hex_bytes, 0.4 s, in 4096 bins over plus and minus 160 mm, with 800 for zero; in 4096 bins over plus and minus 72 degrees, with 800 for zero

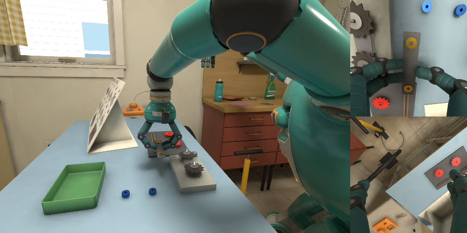R 167 -23 904, 0 100 0, -42 0 -91, 126, tips 0 -75 146, 12 74 147, -12 74 147. L -39 235 497, 0 100 1, -98 0 -19, 16, tips 0 18 130, 12 -15 131, -12 -15 130. Base. Camera 318, 1 26 97, 100 -3 0

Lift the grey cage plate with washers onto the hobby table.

800800800800800800000800800800800800800800800800773A00A93800800800FEA800800800800800800800800800800800800
